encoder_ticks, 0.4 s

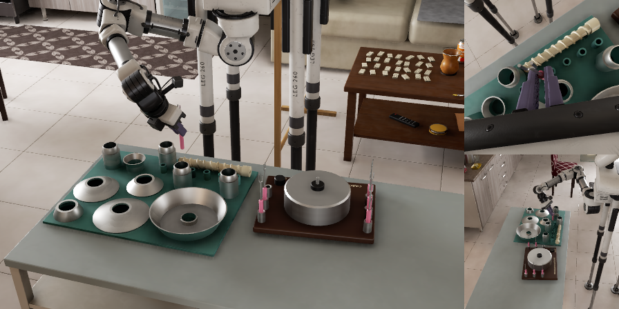R joints 75 108 -94 118 -45 96 -120, 533 -72 167, -54 21 -82, 36 93 0, 9. Torso joints 669. Base. Camera 1915 576 1024, -80 -29 -53, -32 95 -4
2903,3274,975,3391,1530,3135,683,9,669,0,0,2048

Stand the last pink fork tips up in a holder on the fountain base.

2833,3292,982,3421,1601,2963,922,0,667,0,0,2048
